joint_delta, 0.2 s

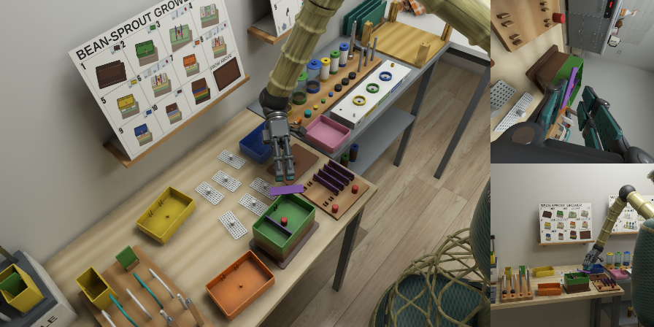R joints 123 12 2 102 -127 74 113, 652 -89 926, -31 89 -34, -11 32 94, 30. Torso joints 642. Base. Camera 518 550 1767, 23 -59 -77, -96 -26 -8

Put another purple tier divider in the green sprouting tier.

R497499510506503488498496 T499 B500500500
